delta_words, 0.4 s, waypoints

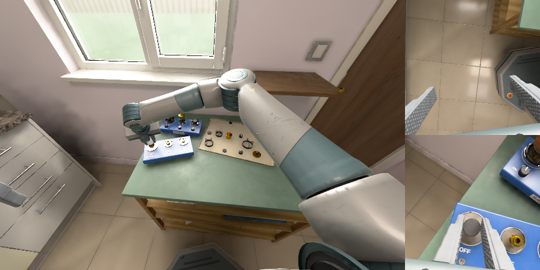R -265 495 476, -16 89 42, 93 0 36, 29. L -503 330 113, 0 100 0, 99 0 17, 128. Base. Head -10 43. Camera 1355, 0 69 73, 100 0 0

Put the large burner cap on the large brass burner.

R down 7 tipaway 0 close 29 L right 0 tipaway 0 B500500500 E501500
